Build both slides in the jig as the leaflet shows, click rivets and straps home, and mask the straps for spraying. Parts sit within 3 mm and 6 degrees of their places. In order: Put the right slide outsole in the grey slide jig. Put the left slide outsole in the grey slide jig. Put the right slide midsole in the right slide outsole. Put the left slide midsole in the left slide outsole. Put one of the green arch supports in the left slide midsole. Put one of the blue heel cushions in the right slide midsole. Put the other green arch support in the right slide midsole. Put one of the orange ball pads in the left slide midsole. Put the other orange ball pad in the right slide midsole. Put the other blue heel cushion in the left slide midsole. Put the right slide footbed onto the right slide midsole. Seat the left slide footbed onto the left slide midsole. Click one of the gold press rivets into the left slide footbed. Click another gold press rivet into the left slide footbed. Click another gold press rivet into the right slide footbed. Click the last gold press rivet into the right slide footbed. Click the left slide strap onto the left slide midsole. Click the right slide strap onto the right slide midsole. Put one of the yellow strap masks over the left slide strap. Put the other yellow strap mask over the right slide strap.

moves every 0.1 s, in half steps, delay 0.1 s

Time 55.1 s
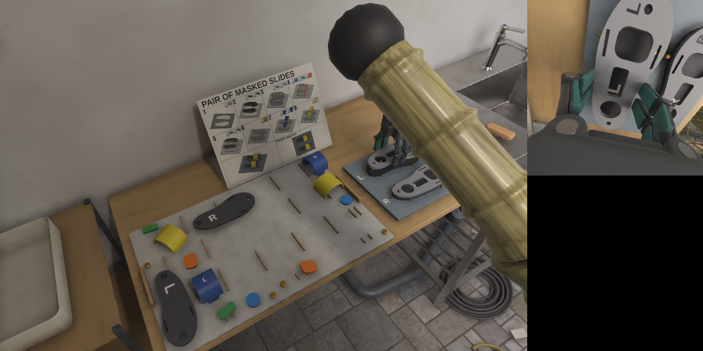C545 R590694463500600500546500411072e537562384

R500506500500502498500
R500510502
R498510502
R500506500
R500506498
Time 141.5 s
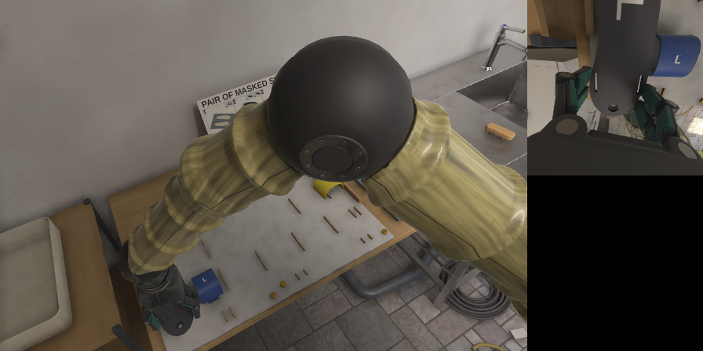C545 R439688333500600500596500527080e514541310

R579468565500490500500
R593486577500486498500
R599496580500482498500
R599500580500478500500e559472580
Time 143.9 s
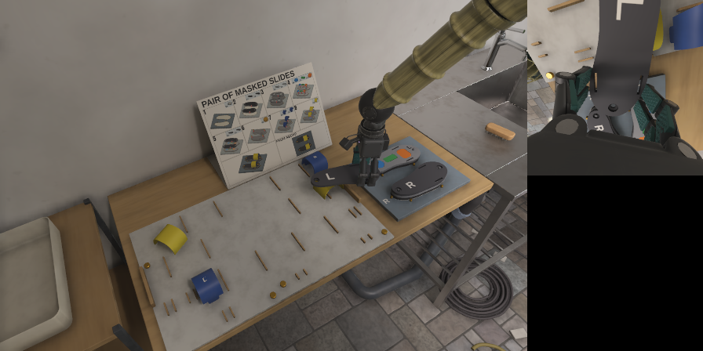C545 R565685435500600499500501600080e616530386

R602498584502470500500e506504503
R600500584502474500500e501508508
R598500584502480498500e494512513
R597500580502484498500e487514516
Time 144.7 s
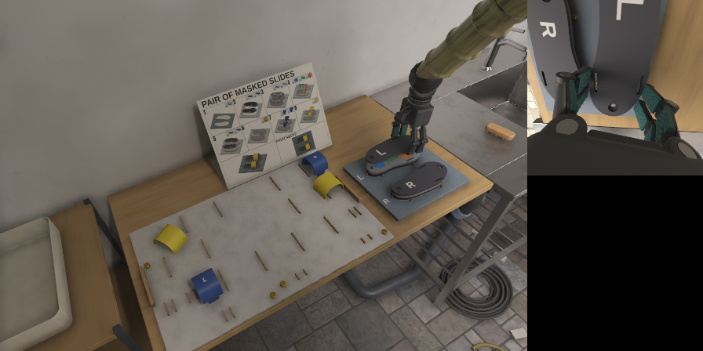C545 R606688469500600499472501596080e616537393

R513524510500498500500e475518516
R504512503e480510509
R499506496502500500500e489506504
R497504495
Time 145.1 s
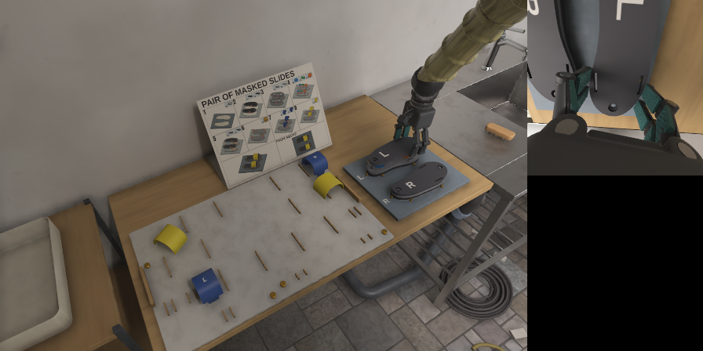C545 R608693471500600499471501596080e612540396

R499504496
R499502496
hold
hold
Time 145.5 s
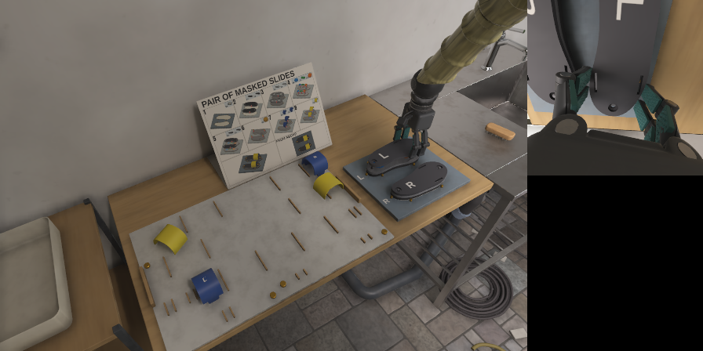C545 R607694470500600500471500596080e611540396

R500500498
hold
hold
hold
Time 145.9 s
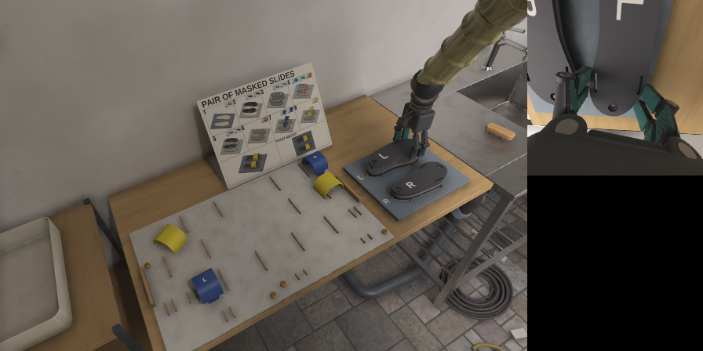C545 R607694470500600500471500596080e612540396

hold
R500512502498502498500
R498520500501504496500
R496518499501502496500
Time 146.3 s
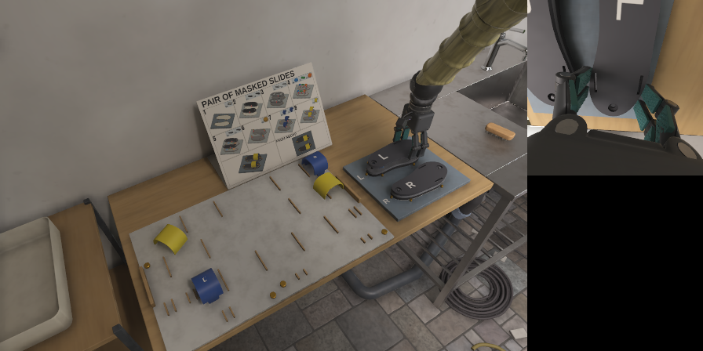C545 R608697471501600500473501596080e610543398

R498508498
R498506498
R500510498
R500510500
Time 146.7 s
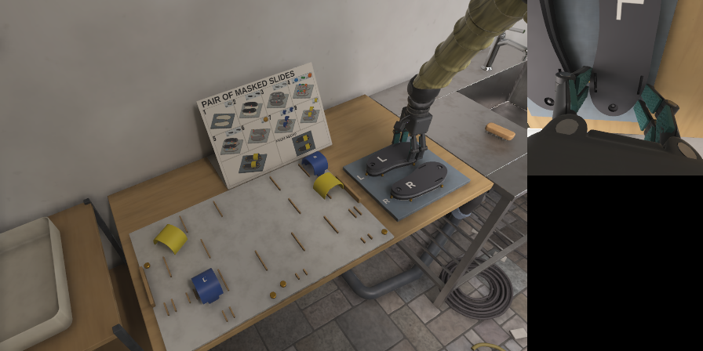C545 R607699471502600499473501596080e609544399

R500506500
hold
R498504498
hold
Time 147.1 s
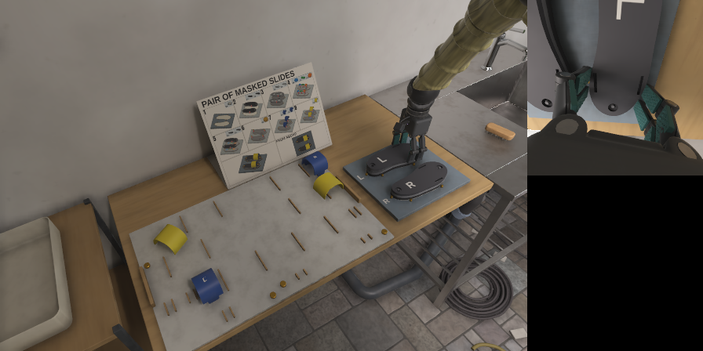C545 R607699471502600500473501596080e609544399

hold
hold
R500500500 B500500500
hold
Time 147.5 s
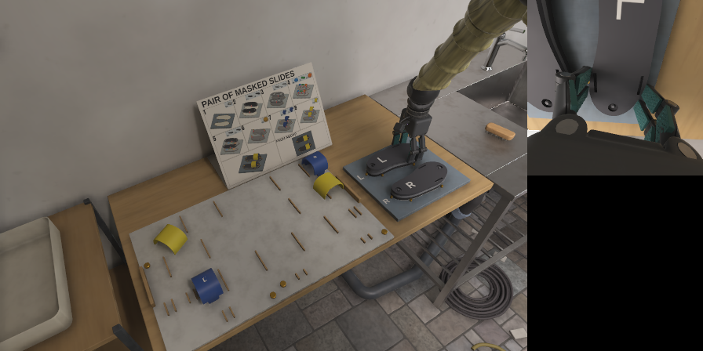C545 R607699471502600500473501596080e609544399

R500500500
hold
R498502500500500500510
hold
hold
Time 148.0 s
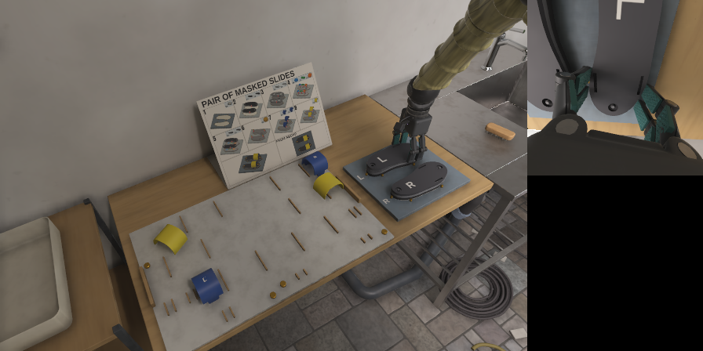C545 R607699471502600499473501596083e609544399

hold
R501496496
hold
hold
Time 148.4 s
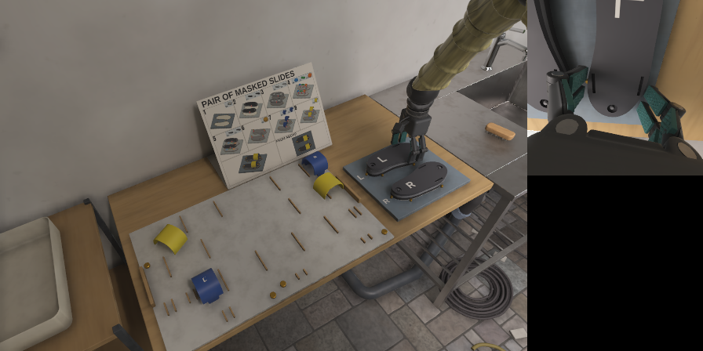C545 R607700471502600499473501596090e609544399

hold
hold
hold
hold
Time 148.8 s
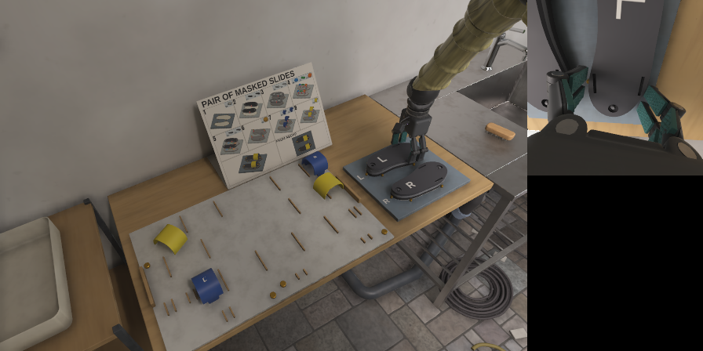C545 R607699471502600499473501596090e609544399

hold
hold
R498500500502500500486
R498498498
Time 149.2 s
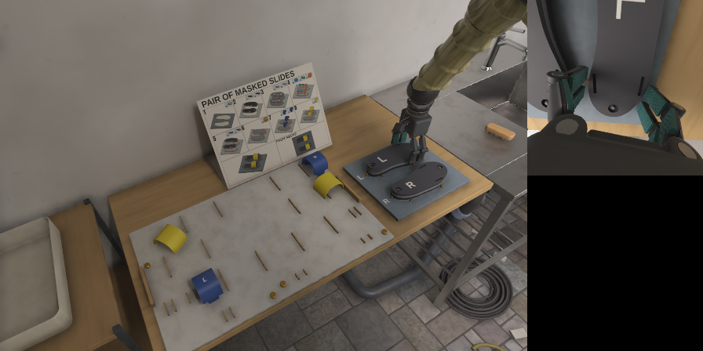C545 R607699471502600499473501596090e609544399

hold
hold
hold
hold
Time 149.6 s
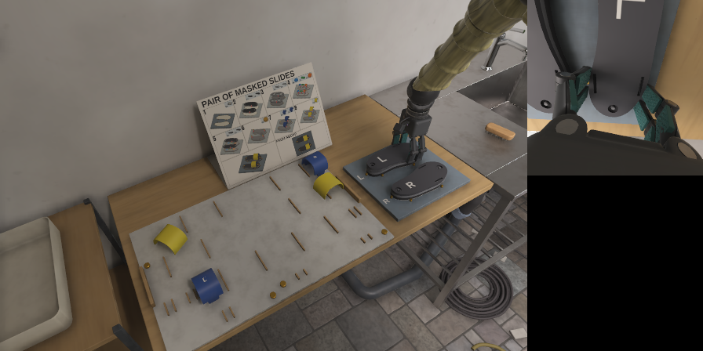C545 R607699471502600500473500596080e609544399

R500488498
R500478498
R500474498
R500478498
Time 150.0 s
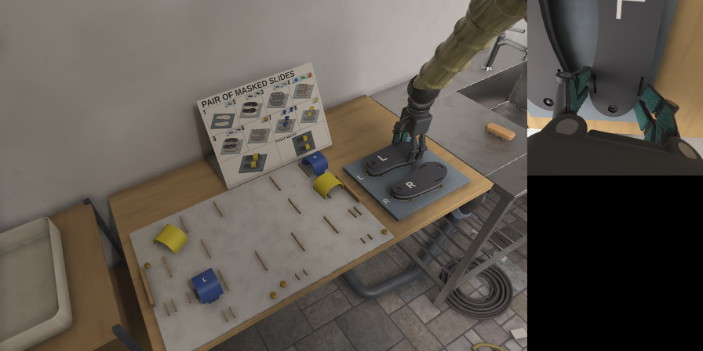C545 R607697471502600500473500596080e609543398

R498484500
hold
hold
R500498498
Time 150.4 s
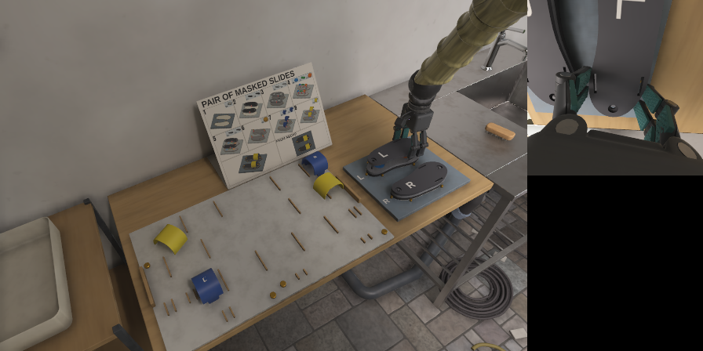C545 R607694471502600500473500596080e609541397

hold
hold
hold
hold
hold
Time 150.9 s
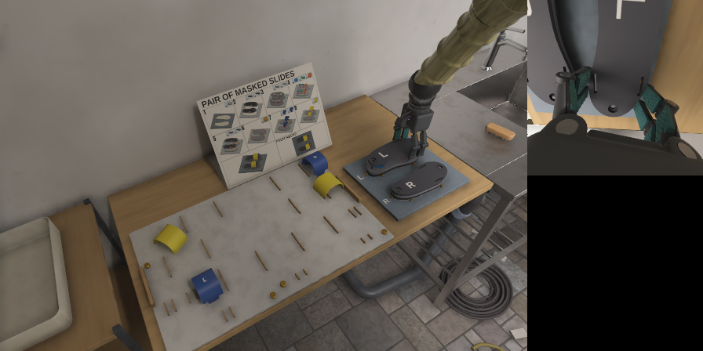C545 R607694471502600500473500596080e609541396

hold
R500498498
hold
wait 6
R498512498501500496500
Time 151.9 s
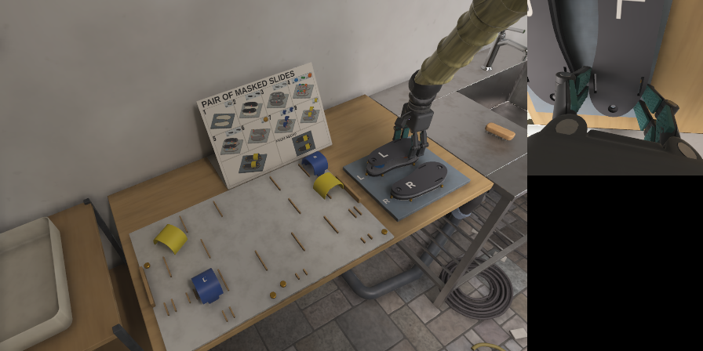C545 R607694471502600500473500596080e609541396

R500524498501500492500
R500522500
R500512500500500498500
R500504498
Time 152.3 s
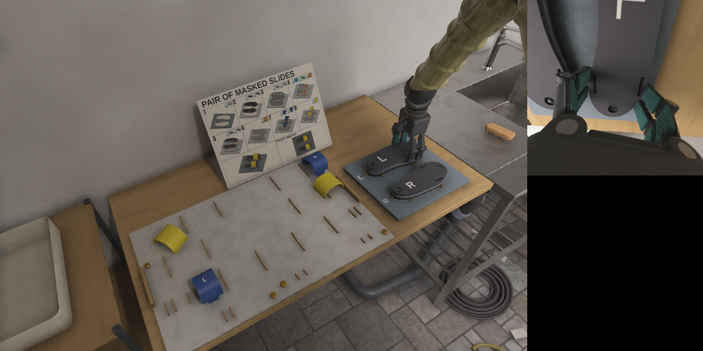C545 R607698471506600500473501596080e605543398

R497500495
R496500497
hold
R502500498
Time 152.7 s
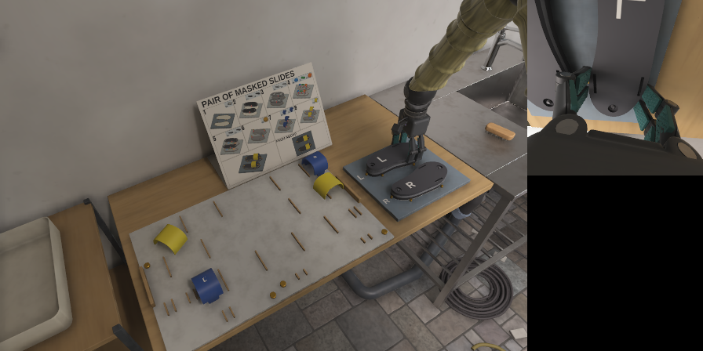C545 R607699471506600500473501596080e605544399

R503500496
hold
R500502498
R498504498
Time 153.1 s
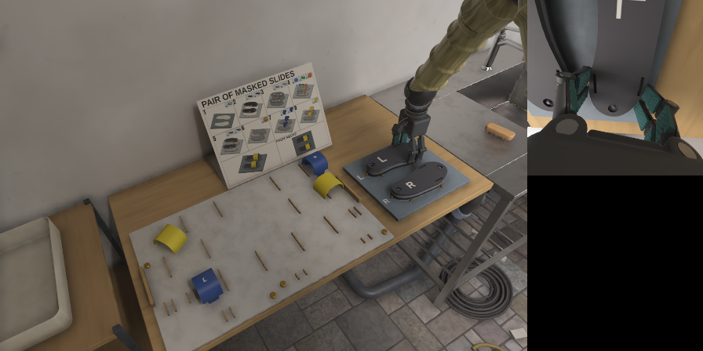C545 R607699470506600500473501596080e605544399

R498504498
hold
R500504498
hold
R500506498
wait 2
R500494498
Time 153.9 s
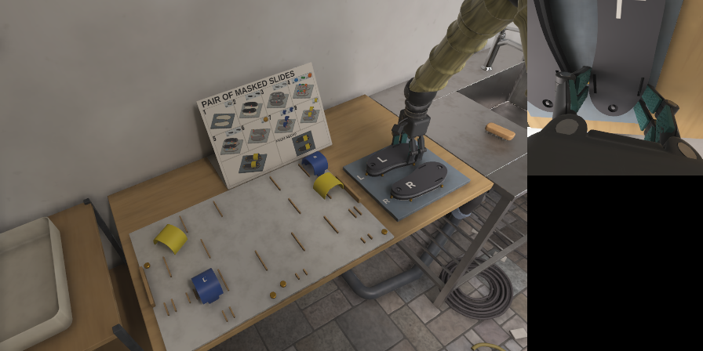C545 R607699470506600500473501596080e605544399

R500482498
R498474500
R498474498
R498482498
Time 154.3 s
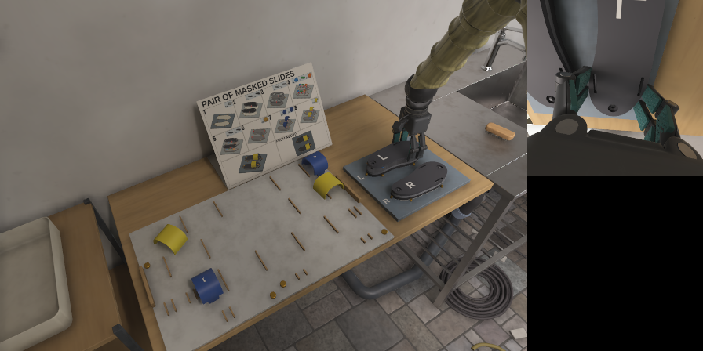C545 R607696471506600500473501596080e605542397

hold
R498496498
hold
hold
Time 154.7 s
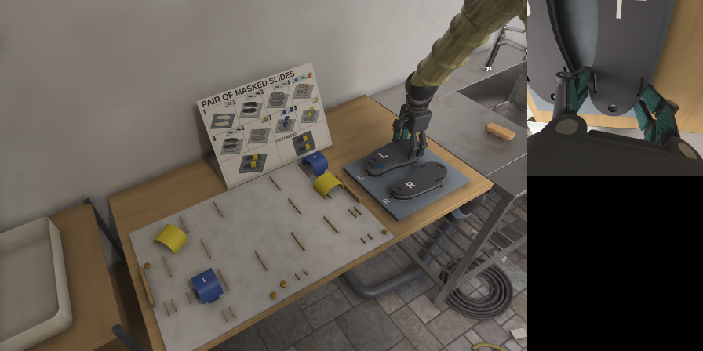C545 R607694470506600500473501596080e605541396

hold
hold
hold
R500508498501502496500
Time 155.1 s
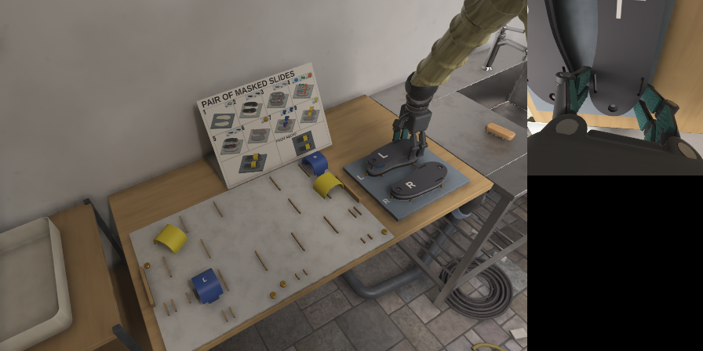C545 R607695471506600500473501596080e605541397

R500518498501502494500
R500518500
R502512500500502498500
R500506498
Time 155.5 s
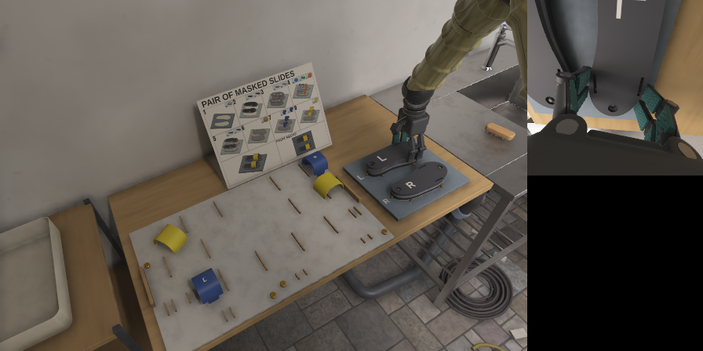C545 R607698471509600500474502597080e602544398

R496504497
R496504499
R500504500
R502500498
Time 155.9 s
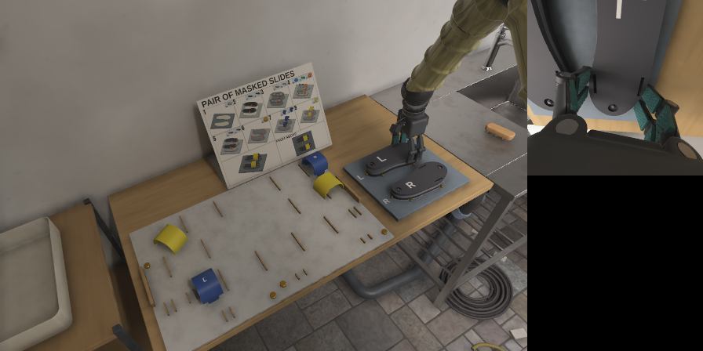C545 R607699471509600500474502597080e601544399

R503498494
R501500496
hold
R500502500
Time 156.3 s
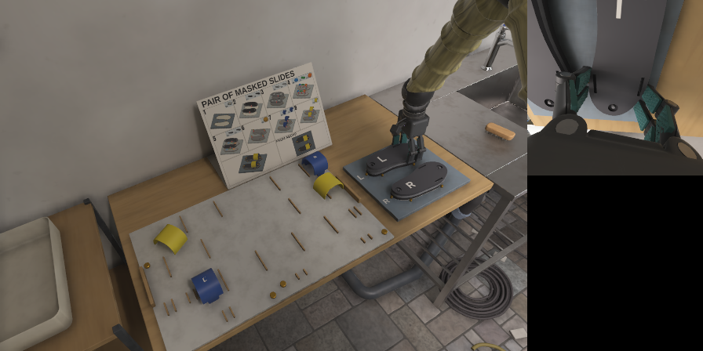C545 R607699471509600500475502597080e601544399

R500504500
R500506500
hold
hold
hold
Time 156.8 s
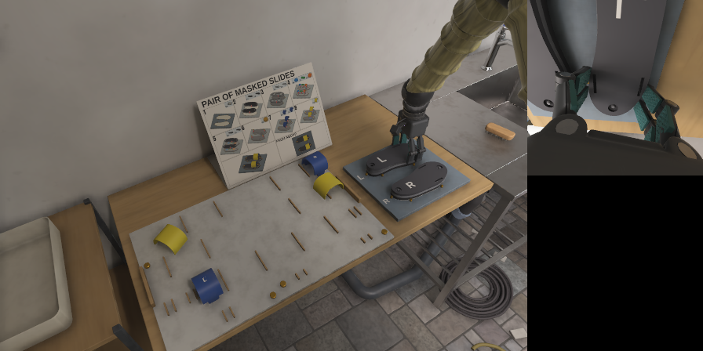C545 R607700471509600500474502597080e602545399

hold
hold
R500498500
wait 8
R500500498500500500510
hold
